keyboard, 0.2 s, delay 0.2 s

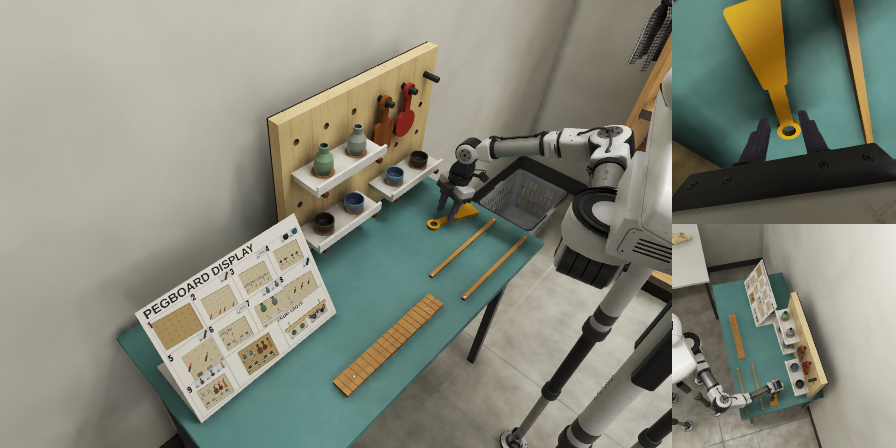R 353 1018 1102, -15 98 -8, 48 0 -88, 40. Base. Camera 1801, 1 70 72, 100 -1 0

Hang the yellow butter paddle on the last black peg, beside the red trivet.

> a1 f7
